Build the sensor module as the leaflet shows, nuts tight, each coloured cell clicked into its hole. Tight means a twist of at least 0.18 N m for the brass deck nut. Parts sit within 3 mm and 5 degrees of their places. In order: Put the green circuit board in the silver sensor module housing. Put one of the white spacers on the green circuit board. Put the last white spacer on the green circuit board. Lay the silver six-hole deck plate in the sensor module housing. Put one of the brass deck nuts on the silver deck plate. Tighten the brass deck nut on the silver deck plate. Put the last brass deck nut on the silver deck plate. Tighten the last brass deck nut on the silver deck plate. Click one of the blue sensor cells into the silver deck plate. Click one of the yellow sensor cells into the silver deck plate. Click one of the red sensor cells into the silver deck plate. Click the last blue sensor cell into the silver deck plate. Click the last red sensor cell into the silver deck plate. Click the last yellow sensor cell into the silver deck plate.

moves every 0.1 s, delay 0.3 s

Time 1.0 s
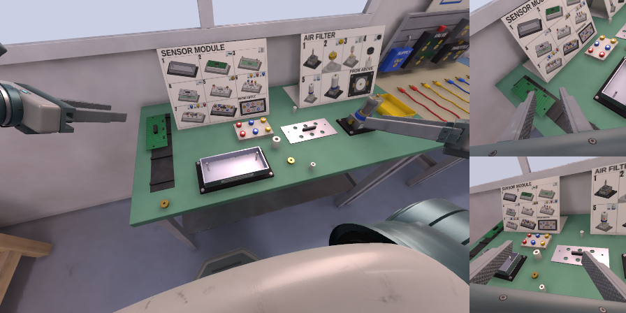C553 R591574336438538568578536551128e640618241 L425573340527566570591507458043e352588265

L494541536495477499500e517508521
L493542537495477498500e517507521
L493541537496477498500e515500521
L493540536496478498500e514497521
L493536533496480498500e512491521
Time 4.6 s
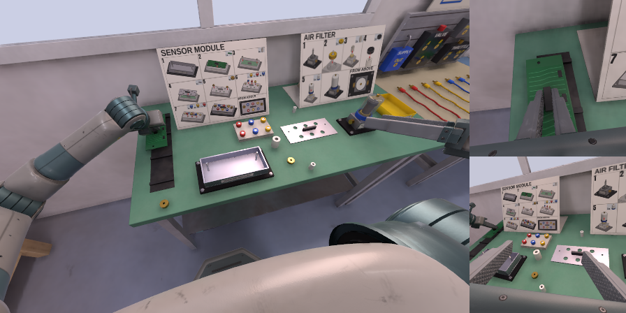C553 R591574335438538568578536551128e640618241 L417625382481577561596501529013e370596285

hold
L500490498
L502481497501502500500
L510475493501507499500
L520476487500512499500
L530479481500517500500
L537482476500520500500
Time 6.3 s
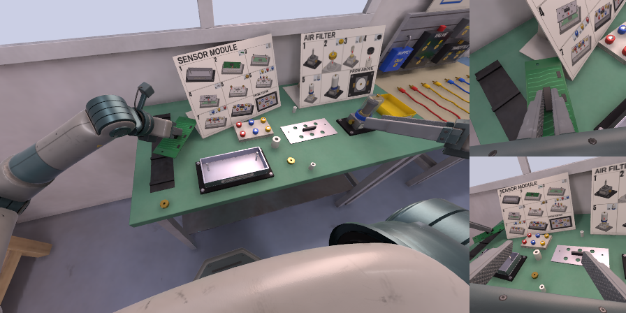C553 R591574335438538568578536551128e640618241 L453610359520577560594501466016e367590286

L544492468500523499500
L544491468500523499500
L544491467500523499500
L544491467500523499500e515493517
L544492465499523500500
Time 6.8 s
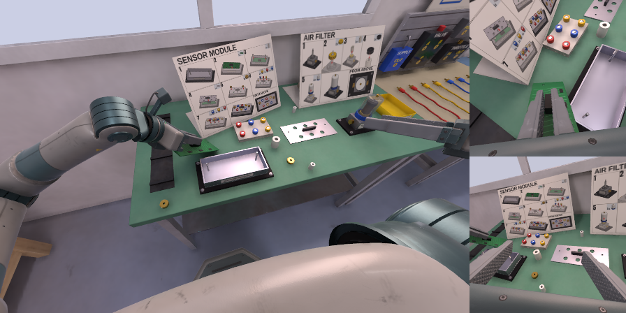C553 R591575335438538568578537551128e640618241 L471607347540577550578500438013e370589289

L543492466499523500500
L542492467499523500500
L541494468500522500500
L536499471500520500500
L530504476500517499500
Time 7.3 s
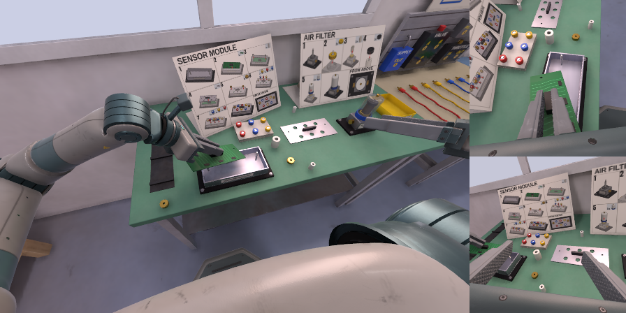C553 R591574335438538568578536551128e640618241 L490604333554577534553500415013e376586297

L519509483500512499500
L510512490500508499500
L503510495
L501506497500502500500
hold
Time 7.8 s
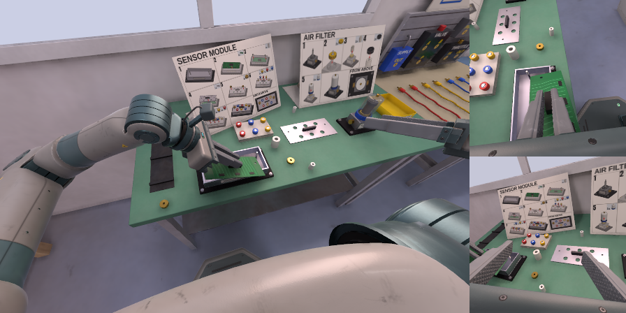C553 R591574335438538568578537551128e640618241 L504605323561577519529500404013e385587303

hold
hold
L499498499501500498500
L498497500502500496500
L498497500503500493500
L498496500504501490500
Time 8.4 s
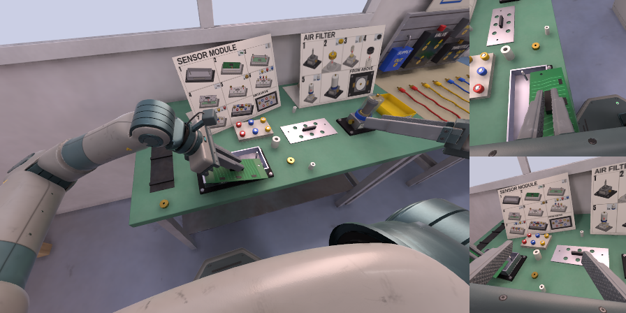C553 R591574335438538568578536551128e640618241 L505607322562577517527500404013e386590303

L498496500504501487500
L498495501505501486500
L498495501505500486500
L498496501505500487500
L498496501504500490500
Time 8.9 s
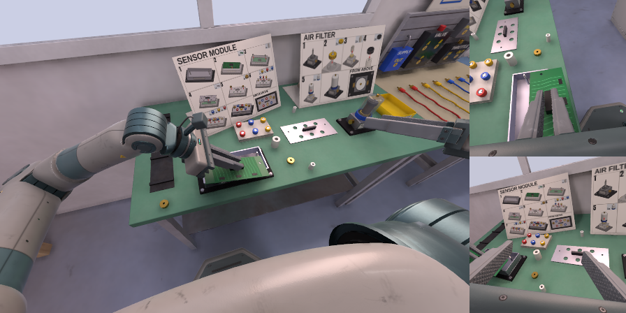C553 R591574335438538568578536551128e640618241 L504606323571567520526501403013e380598294

L499497500503501493500
hold
L499499499500500498500
hold
hold
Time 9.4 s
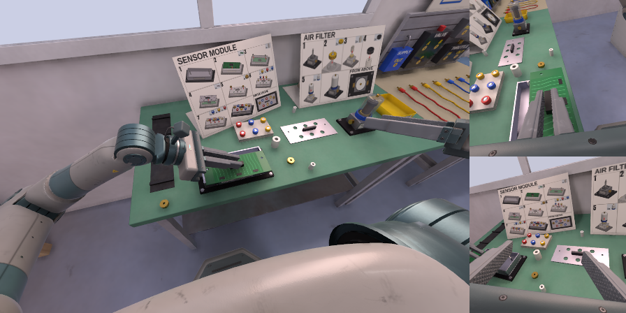C553 R591574336438538568578536551128e640618241 L504605324581555523526503403013e376604286

hold
L497500507
L495501516
L494503522
L494505523
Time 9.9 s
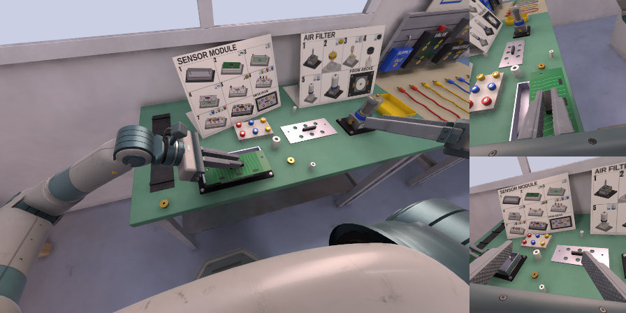C553 R591574336438538568578536551128e640618241 L504605324581553523526502403013e376605285

L495508517e498499499
L496510510e498501497
L497508504
L498504501501500500500
hold
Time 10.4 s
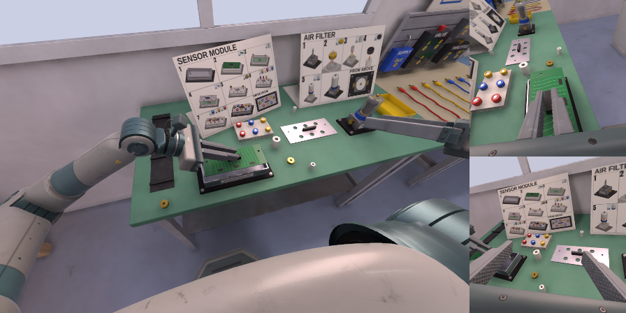C553 R591574335438538568578536551128e640618241 L502608333582553522525502403013e375604285

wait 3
L500500499
L500502499
L500504499
L500505498
L499506498
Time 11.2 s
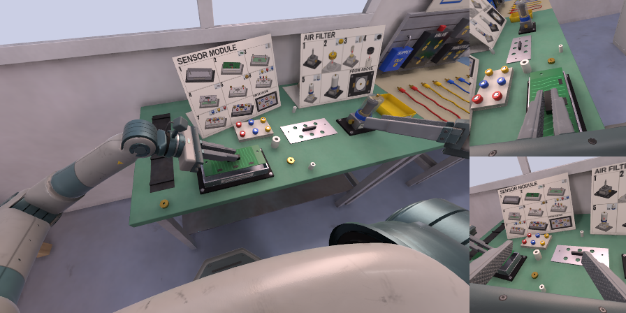C553 R591574335438538568578536551128e640618241 L501609333581553523525503403013e375604284

hold
L499502499
hold
hold
hold
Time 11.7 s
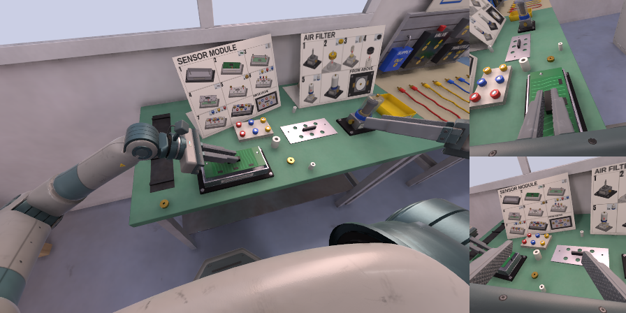C553 R591574335438538568578536551128e640618241 L501612333581553523525503403013e375606283

L499506499
L499514499
L499520499
L499521499
L499517499
L500513499
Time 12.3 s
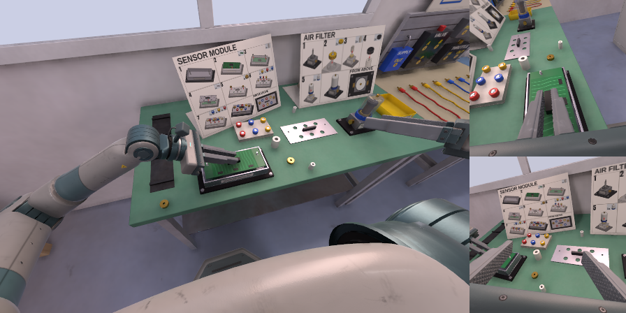C553 R591574336438538568578536551128e640618241 L501615333581553523525503403013e375608281

L500507499
hold
hold
hold
L499500499500500500515
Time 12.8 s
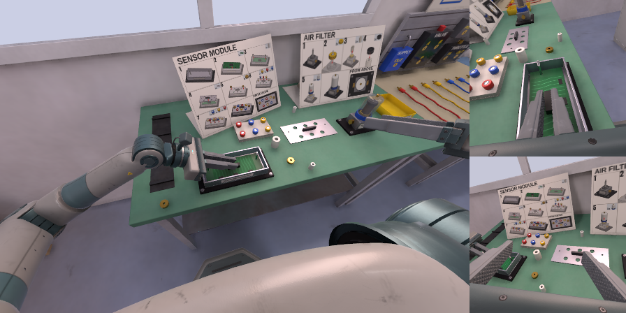C553 R591574336438538568578536551128e640618241 L501622333581553523525503403013e376611279

L499500499500500500512
hold
hold
hold
hold
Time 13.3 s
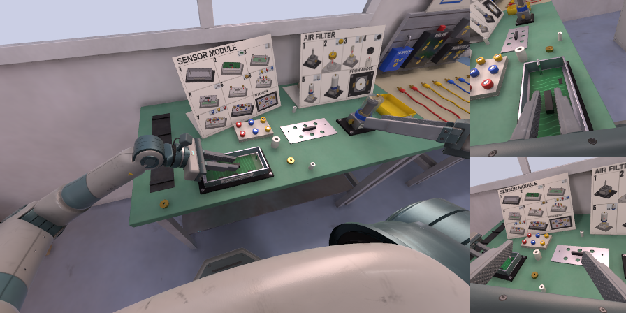C553 R591574336438538568578536551128e640618241 L501622333581553523525503403025e375611279

L500489498
L499479499
L497466501
L494461504500500499515
L486463512498498497500
L478472519496496495500
L470484528493494492500e482490489
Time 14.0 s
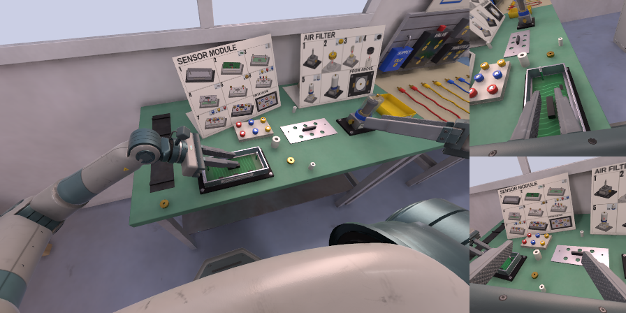C553 R591574336438538568578536551128e640618241 L501613334582553523526503403030e375607282

L465492533490492488500e483498482
L459499539488490486500e486504479
L455502542488489486500
L452503545488489486500
L451503546488489486500
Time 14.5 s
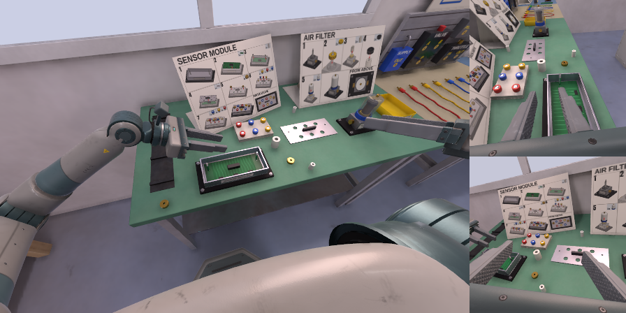C553 R591574336438538568578536551128e640618241 L490606344585547525532490406040e370603280

L451504546489490487500
L453504544489490487500
L458503540490491488500
L463503534491491490500
L471502527493493492500
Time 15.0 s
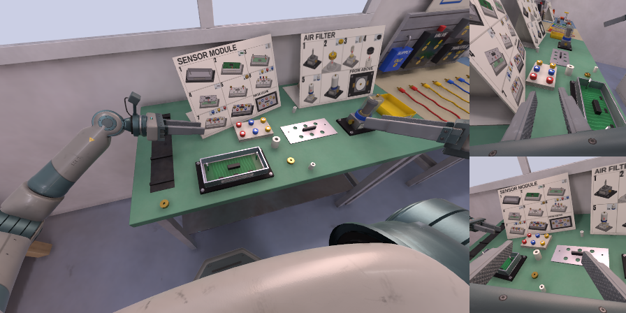C553 R591575335438538568578536551128e640618241 L468607366589532531542464417040e368607273

L479501520496495495500
L488500511498497497500
hold
hold
L499499499
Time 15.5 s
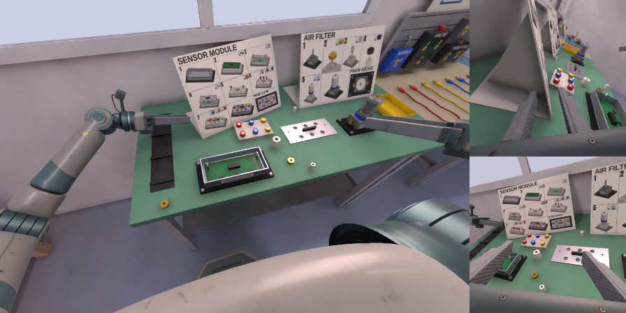C553 R591575335438538568578536551128e640618241 L456609378590525536544451425040e369608274

hold
L500500500
L506501502
L514502504
L520503506
L523504507
